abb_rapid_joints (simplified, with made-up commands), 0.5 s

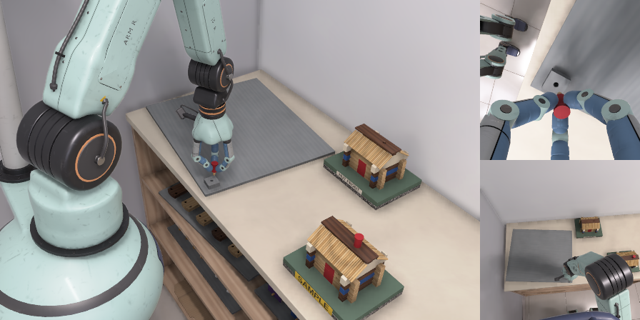R joints -21 28 132 -6 14 33, 321 131 69, 0 1 -100, 99 -12 0, 9, tips 0 -11 146, 12 6 146, -12 7 146. Torso joints 306. Base. Camera -150 -672 828, 44 65 -63, 83 -56 0
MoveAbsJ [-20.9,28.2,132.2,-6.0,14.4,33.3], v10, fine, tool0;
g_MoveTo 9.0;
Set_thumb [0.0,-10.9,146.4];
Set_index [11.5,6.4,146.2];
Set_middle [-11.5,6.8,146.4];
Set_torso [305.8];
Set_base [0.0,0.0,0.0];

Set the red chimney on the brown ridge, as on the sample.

MoveAbsJ [-9.4,26.6,118.5,-1.5,28.6,17.8], v300, fine, tool0;
g_MoveTo 0.0;
Set_thumb [0.0,-1.3,141.8];
Set_index [0.0,0.7,139.6];
Set_middle [0.8,-0.6,139.0];
